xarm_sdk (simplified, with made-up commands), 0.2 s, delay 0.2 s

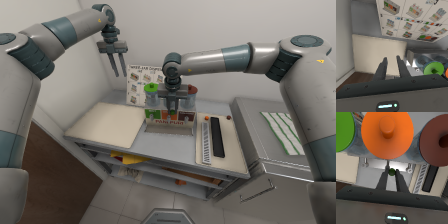R 589 -4 179, 17 -2 -99, -8 -100 0, 25. L 759 298 305, 0 0 -100, 11 -99 0, 34. Base. Head 2 42. Camera 140 4 581, 74 3 -67, 4 -100 0
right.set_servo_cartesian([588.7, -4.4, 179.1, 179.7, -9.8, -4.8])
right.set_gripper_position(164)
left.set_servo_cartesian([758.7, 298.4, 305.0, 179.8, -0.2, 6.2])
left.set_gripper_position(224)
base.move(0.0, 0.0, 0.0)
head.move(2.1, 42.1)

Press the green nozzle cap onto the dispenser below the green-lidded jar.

right.set_servo_cartesian([599.4, 103.9, 176.3, 180.2, -10.2, -3.9])
right.set_gripper_position(3)
left.set_servo_cartesian([758.4, 298.6, 304.9, 179.9, -0.2, 6.2])
base.move(0.0, 0.1, 0.0)
